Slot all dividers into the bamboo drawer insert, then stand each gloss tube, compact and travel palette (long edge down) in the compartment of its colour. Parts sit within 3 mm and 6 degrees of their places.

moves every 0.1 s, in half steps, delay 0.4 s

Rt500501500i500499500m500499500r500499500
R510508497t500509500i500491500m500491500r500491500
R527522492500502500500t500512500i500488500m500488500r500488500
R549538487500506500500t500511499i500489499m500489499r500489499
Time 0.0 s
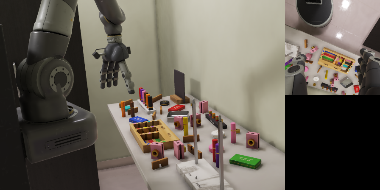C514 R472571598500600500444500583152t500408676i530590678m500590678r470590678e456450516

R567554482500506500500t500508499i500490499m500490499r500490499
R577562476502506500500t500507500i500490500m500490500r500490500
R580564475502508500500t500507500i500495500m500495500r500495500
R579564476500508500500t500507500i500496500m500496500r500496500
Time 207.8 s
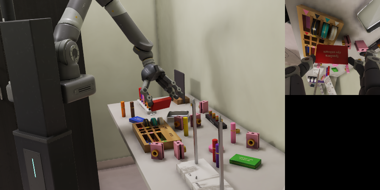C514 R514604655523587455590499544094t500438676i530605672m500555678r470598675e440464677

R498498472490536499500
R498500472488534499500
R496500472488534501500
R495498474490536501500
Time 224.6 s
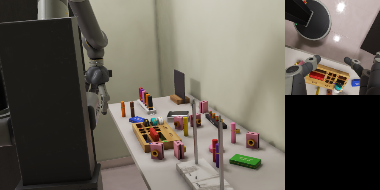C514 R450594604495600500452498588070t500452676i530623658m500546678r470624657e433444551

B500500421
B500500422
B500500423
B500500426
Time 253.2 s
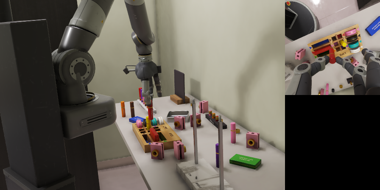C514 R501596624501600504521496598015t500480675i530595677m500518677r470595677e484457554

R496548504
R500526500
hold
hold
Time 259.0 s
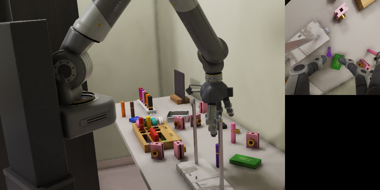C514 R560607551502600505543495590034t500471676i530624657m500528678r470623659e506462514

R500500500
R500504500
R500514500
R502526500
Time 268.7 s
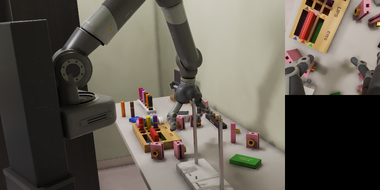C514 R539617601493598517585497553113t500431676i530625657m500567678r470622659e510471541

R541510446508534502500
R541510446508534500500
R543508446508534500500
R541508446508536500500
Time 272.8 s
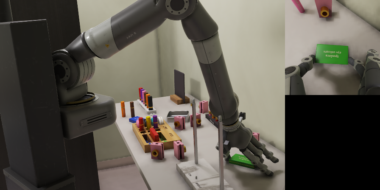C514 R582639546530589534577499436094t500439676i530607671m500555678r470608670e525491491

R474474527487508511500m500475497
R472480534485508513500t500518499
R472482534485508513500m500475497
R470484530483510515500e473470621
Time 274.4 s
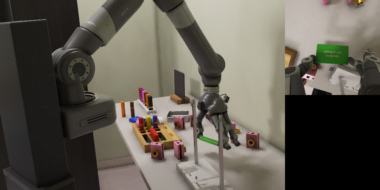C514 R557624572493600493558499419094t500439676i530602674m500556678r470608670e506475558

R451486551484514531500
R451486551486514533500
R451486549486514533500
R451488549486514533500
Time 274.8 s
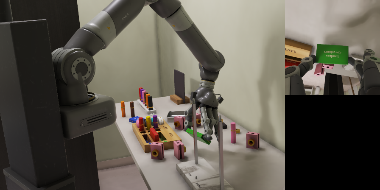C514 R545620583470593481549498413094t500439676i530602674m500556678r470608670e505483569

R451488551488516533500
R451488549490516533500
R451488547492514534500
R451494547492514534500
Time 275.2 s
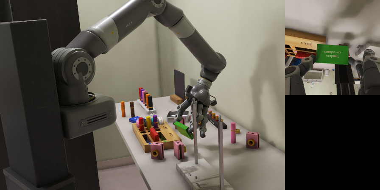C514 R534616594447581475540498408094t500439676i530602674m500556678r470608670e508494575

R456516542492514532500
R464538534494512528500
R479548521497508516500
R492546508500504506500
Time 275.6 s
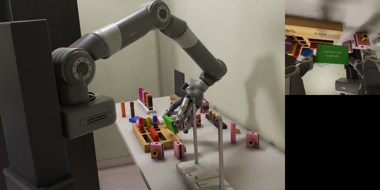C514 R522613606426563476529498404094t500439676i530602674m500556678r470608670e511506579

R498526502
hold
hold
hold
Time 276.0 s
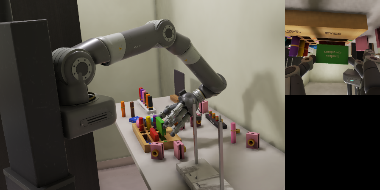C514 R515619613414547480522498402094t500439676i530602674m500556678r470608670e515523580

R500492498502500500500
R502488496
R504492496504502500500
R502500496504502502500
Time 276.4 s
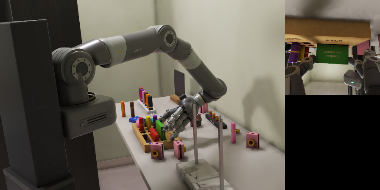C514 R514623614413546481521499402094t500439676i530602674m500556678r470608670e516526581

hold
R500502500
hold
hold
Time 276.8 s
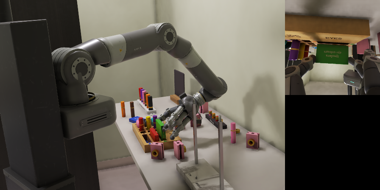C514 R515621613413546482521501402094t500439676i530602674m500556678r470608670e516524580

R502508500
R502520500
R500530500500500502500
R500534500
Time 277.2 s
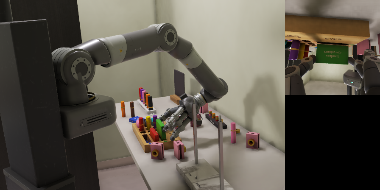C514 R515622613413545483520502402094t500439676i530602674m500556678r470608670e516525579

R500530500
R500524500
hold
R500504500
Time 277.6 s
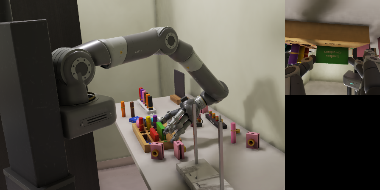C514 R515626613412545482521502402094t500439676i530602674m500556678r470608670e517529579

R498502500
hold
R500500500500500500500
hold
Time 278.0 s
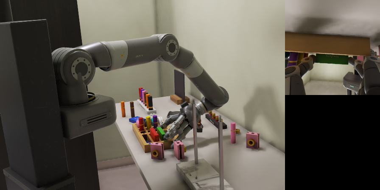C514 R515631613412545482520501402094t500439676i530602674m500556678r470608670e517534580

hold
hold
R500500500500500500500
hold
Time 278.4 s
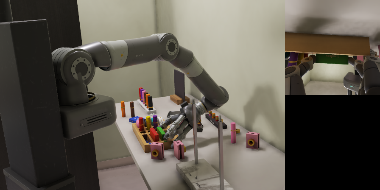C514 R515631613413545482520501402094t500439676i530602674m500556678r470608670e517534580

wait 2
Rt500516500i500504498m500476498
Rt500508500i500502499m500489499
Rt500499500i500501500m500500501
Rt500498500m500501500
Rt500497500m500502500
Rt500496500m500503500
Rt500492500i500506496m500509500r500506496
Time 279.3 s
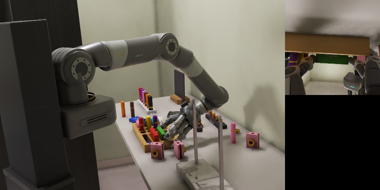C514 R515631613413545483520501402095t500439676i530604673m500557678r470608670e517534580

Rt500492500i500514490m500510500r500507495
Rt500494500m500507500
Rt500498500i500513490r500511491
Ri500510492
Ri500508494r500509492
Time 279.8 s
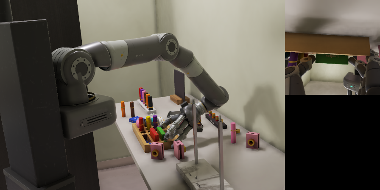C514 R515631613413545482520501402104t500434676i530604673m500561678r470608670e517534580

Ri500505496r500508493
Ri500502498r500508493
Rr500505496
Ri500502498r500504496
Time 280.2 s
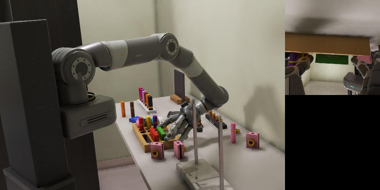C514 R515631613413545482520501402115t500430676i530618663m500568678r470616664e517534580

Ri500504496r500501499
hold
R500488500
R500470500502500500500t500501500i500503498
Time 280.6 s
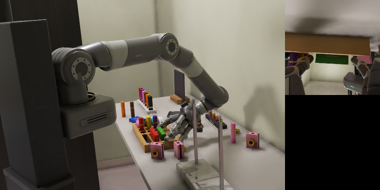C514 R515631613413545482520501402115t500430676i530623659m500568678r470623659e517534580

R504446498502498498500t500509500m500492500
R510424497502496496500t500512500m500489500
R528428496503492488500m500489500
R546452493503486480500t500507500m500489500
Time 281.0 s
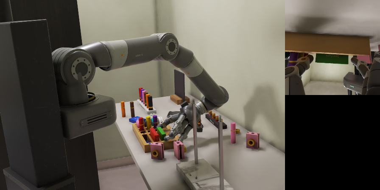C514 R515630613412545482520501402115t500430676i530622659m500568678r470625657e517533580

R557474491505484476500t500505500m500489500
R561488491507484474500t500504500m500489500
R561494491507482474500t500506500m500488500
R559496489507482474500t500508500m500488500
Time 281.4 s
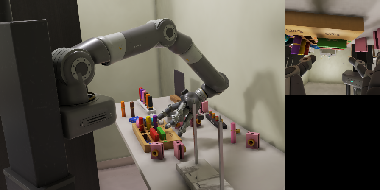C514 R517617613414548482522502402100t500437676i530624657m500560678r470625657e516519579

R561496491510484473500t500509500m500488500
R559494491512484473500t500511500m500488500
R559494491511484475500t500512500m500488500
R559496489511484475500t500512500m500494500
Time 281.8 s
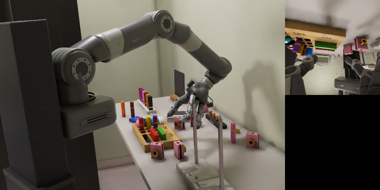C514 R532612610429566474536501407080t500443676i530625657m500547678r470625657e514513579

R561496489511484475500t500512500m500495500
R561494489513484475500t500512500
R559496489513484475500t500502499i500499501m500493498r500499501
R559496489513484475500t500507498i500495505m500486496r500496503
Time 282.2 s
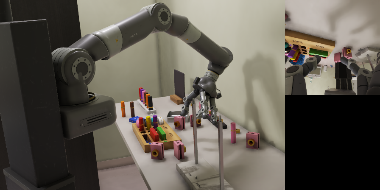C514 R546612608447580472547501412055t500454676i530625657m500533678r470625657e512507578

R559496489515484475500t500502500i500501500m500498500r500499500
R561496487517484475500t500508499i500497502m500493498r500498502
R561496487517484477500t500502501i500502498m500508502r500503497
R561496487517484477500i500502498
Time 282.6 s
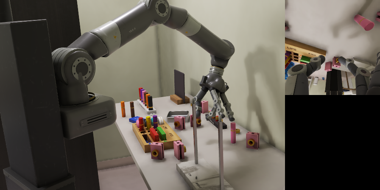C514 R560611606467591475558499419038t500466676i530624657m500527678r470625657e510499576

R559498487517484479500i500503497r500501499
R557504487517486479500i500505496
R543514492515490485500i500505496r500503497
R522526495508494492500i500505496r500504496
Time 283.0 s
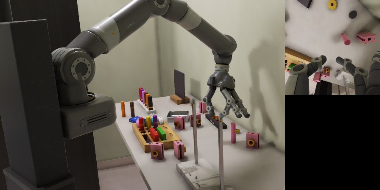C514 R572611604484597483566498425027t500470675i530621660m500520676r470623658e510492571

R508524498504498496500
R502512500
hold
R498500500
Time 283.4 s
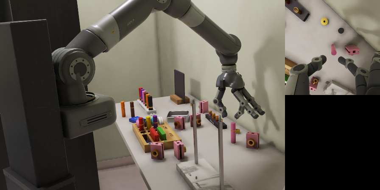C514 R586612601502600496575496434034t500470676i530622660m500527678r470622659e512488565

hold
R498508500
R498520500498500498500
R498528502i500502498e508514502
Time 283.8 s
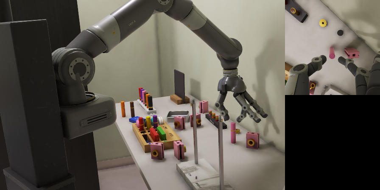C514 R587615601503600498575496434034t500470676i530623658m500527678r470621660e513490565

R498528502
R500520498
hold
hold
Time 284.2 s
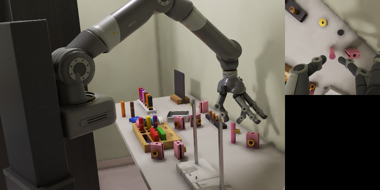C514 R587617601504600497575495434034t500470676i530623658m500527678r470621660e513491566

Rt500505500i500502498m500495500r500503497
Rt500512500m500488500
Rt500512500
Rt500502499i500502498m500497499
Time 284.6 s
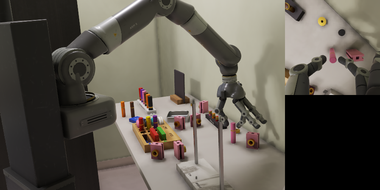C514 R587622601504600497575495434034t500470676i530623659m500527678r470621660e515493566

Rt500505498i500500499m500493497r500502498
Rt500507497i500496503m500487495r500498502
Rt500510497i500493506m500486495r500494505
Ri500493505r500493506
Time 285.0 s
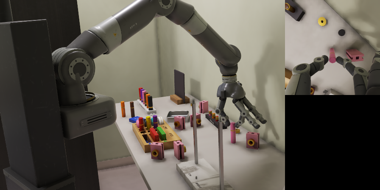C514 R587621601504600497575495434022t500476676i530622659m500521678r470621661e515493565

Ri500495504r500492506
Ri500496503r500494504
Ri500494504r500495503
R500494500i500497502r500496503
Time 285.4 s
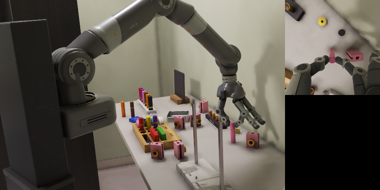C514 R587621601504600497575495434016t500478675i530616664m500517677r470618663e515493565

R496476502r500495503
R486460505500496500500i500499501r500495503
R451458517500484500500r500498501
R418466529500474500500r500498501
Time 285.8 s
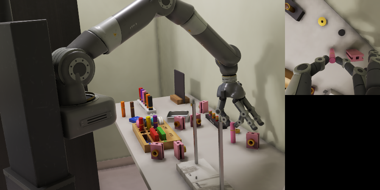C514 R587621601504600497575495434015t500479675i530611669m500517677r470610669e515493565

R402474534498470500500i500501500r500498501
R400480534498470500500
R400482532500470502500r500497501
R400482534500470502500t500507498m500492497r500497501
